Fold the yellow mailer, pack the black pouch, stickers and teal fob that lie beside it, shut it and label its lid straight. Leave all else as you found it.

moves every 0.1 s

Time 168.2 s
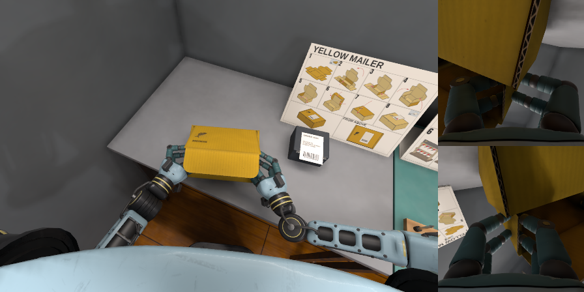C559 R530637322468510594406481471000t519494630i519508631m481509631r481494630e609592249 L477638332548510587413519546001t519511607i519494608m481492609r481508608e422608217 E506559

R501499500498498497500t500502499i500495498m500495498r500503499 L500498499499503503500i500501499m500503498r500498499
R502497500496496494500t500499500i500501500m500501500r500499500 L499497500498505506500t500501500i500499500m500499500r500501500
R503495500495495492500t500497500i500503500m500503500r500497500 L498496501497506508500t500504500i500497500m500496500r500503500
R503494501495494491500t500495500i500505500m500505500r500495500 L497495501497506509500t500505500i500496499m500496499r500504500
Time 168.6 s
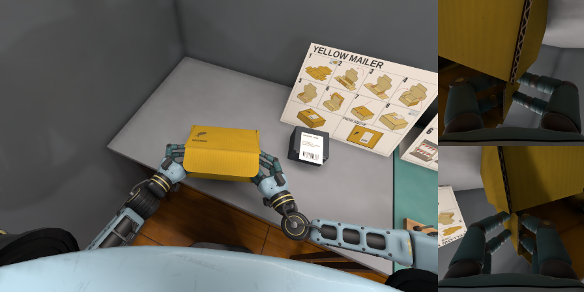C559 R530637322466514593406484469002t519492630i519510632m481511632r481493630e610590249 L477637332551514585414516549004t519513607i519493608m481491610r481510608e416607220 E506559

Rt500492500i500506499m500506499r500491500
R501497498498497496500t500492500m500504499 L498498498t500501500m500498500
R500499487i500502500 L497500488t500498500i500495500m500496500r500503500
R502500475t500499501r500498501 L494501476t500498501i500495501
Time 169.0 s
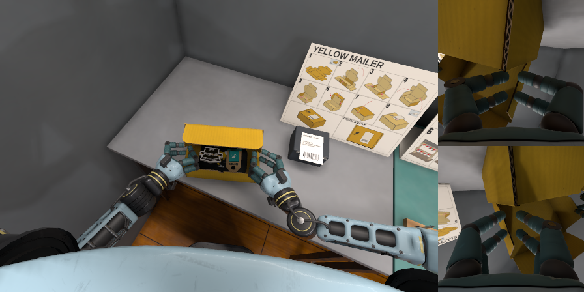C559 R530636321464519591407488465016t519483631i519516631m481516631r481485630e613587248 L476637332553519583415512552010t519516607i519489607m481487609r481513608e410605223 E506559

R510498465 L484499467t500499501
R519496461 L474496465r500501501
R527493468t500501500 L467493473t500501501
R528492477 L467492484i500499501
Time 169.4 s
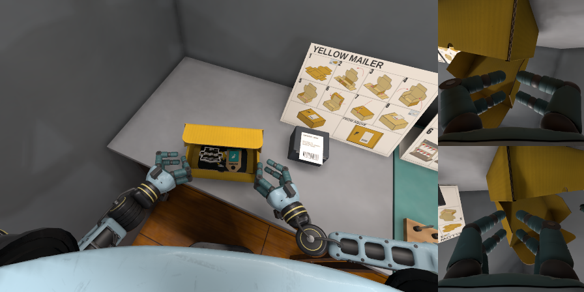C559 R535635311464520591407489465015t519484631i519516631m481516631r481484631e617584243 L470636323553519583415512552013t519515608i519485608m481484609r481515609e408599213 E506559

R522493488 L475493493
hold
hold
hold
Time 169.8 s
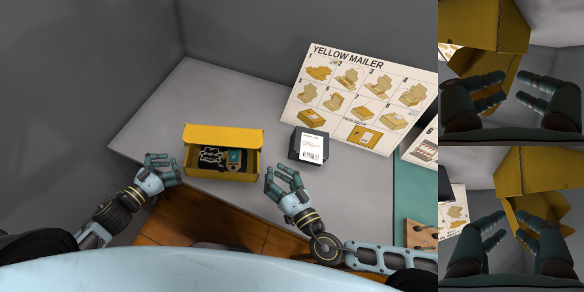C559 R540633308463519591407489465015t519484631i519515631m481516631r481484631e620579240 L464634321553519583415512552014t519515609i519485609m481484609r481515609e405595211 E506559

hold
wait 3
R500500500 L499501500
hold
hold
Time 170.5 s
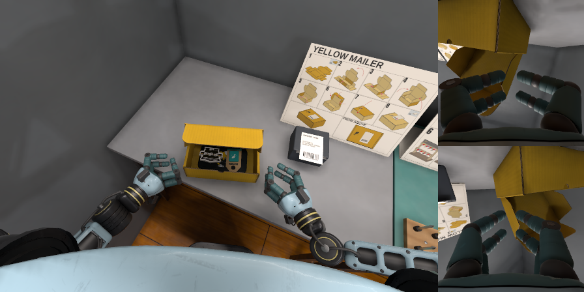C559 R540633308464519591407489465015t519484631i519515631m481516631r481484631e620579240 L464635321553519583415512552014t519515609i519485609m481484609r481515609e405595211 E506559

R500500500
hold
hold
R504494508496493492500t500488500i500512500m500511501r500489500 L492494511491502505500
R508488516492487484500t500485500i500516500m500515501r500485500 L485489522483504510500
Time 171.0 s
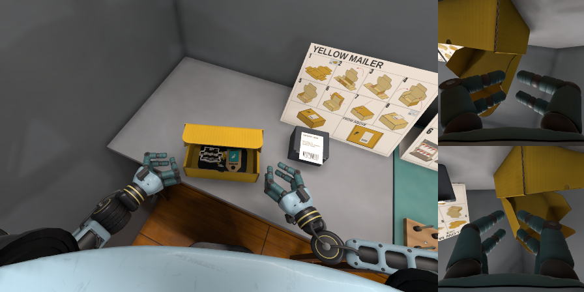C559 R541633310462522590408491463025t519479631i519520632m481520631r481480632e620578240 L463634322553523581415512552014t519515609i519485609m481484609r481515609e403595212 E506559

R511483522489482478500m500513500 L479485532476506514500e410437600
R511481523488481477500 L478486536473507516500e423419614
R510481521489481478500 L478487537474506517500e448416608
R509481518491483481500 L479491536478506518500e472432584
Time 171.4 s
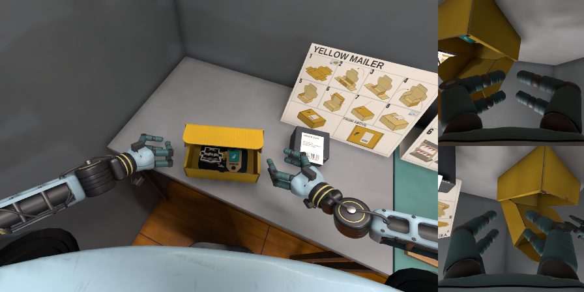C559 R545629316454543578416507446046t519469631i519531631m481530631r481470631e625566239 L459630332554550568418514555014t519515609i519485609m481484609r481515609e379576243 E506559

R507481516492485483500 L479494536483507518500e492458561
R505481514493486484500 L483496536487508517500
R502477517494487483500 L491498539491512516500
R498469522494486478500e499477526 L502504547496518517500
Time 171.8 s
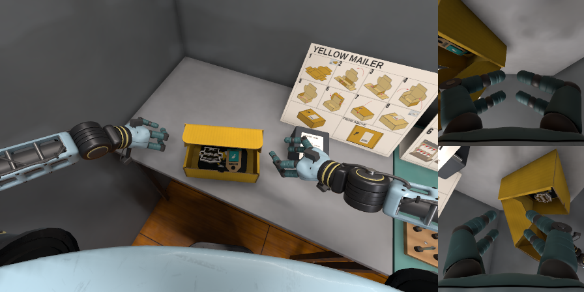C559 R546624321452555569426516435046t519469631i519531631m481531631r481469631e626559241 L452631343548567557419508559014t519515609i519485609m481484609r481515609e377567259 E506559

R493459527495484474500 L511510557502523518500
R487449530495483470500 L518515565506527520500
R482443531496483468500 L520517569509529521500
R478439530497483467500 L521518570510530521500
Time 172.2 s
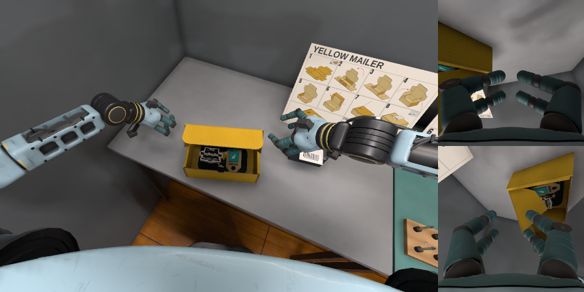C559 R543609331462572558447534423046t519469631i519531631m481531631r481469631e624551253 L456636363547576546440489579014t519515609i519485609m481484609r481515609e387578273 E506559

R473442526497484467500 L523518568510530521500
R461452516498486468500e456459570 L529518563511529521500
R448466505498489470500 L537518553511527520500
R438482492498493474500 L547516537510524517500
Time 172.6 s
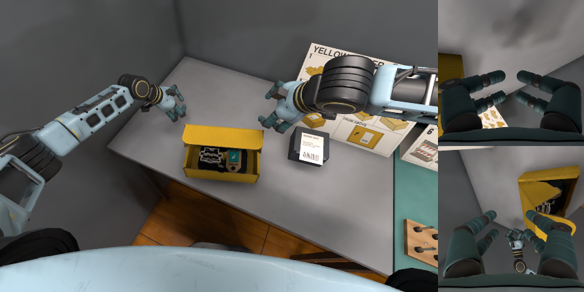C559 R531595336480583551472545415046t519469631i519531631m481531631r481469631e613540273 L465642382544581540471471591014t519515609i519485609m481484609r481515609e406583290 E506559

R434493484499495477500 L554514520509520513500
R432500479499496479500 L559511506508516510500
R434503478500497481500 L562510498508514508500
R441504479500497484500 L563509494507513507500
